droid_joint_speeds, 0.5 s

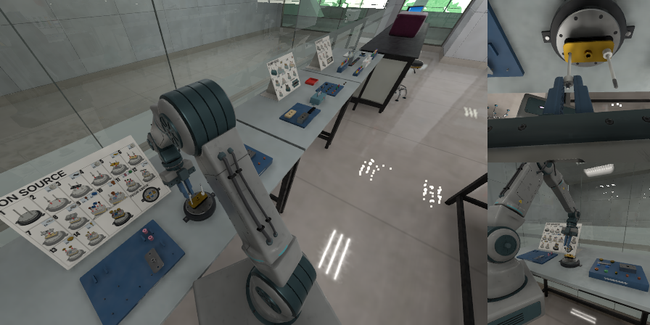R joints -27 29 -4 103 4 70 -10, 444 171 134, -35 -12 -93, 50 -86 -8, 12. Torso joints 535. Base. Camera -1 120 698, 65 -26 -71, -37 -93 0

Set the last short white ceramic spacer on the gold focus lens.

[-0.08, 0.15, -0.02, 0.08, -0.08, -0.25, 0.13, 0.92, 0.000, 0.000, 0.000, 0.000]
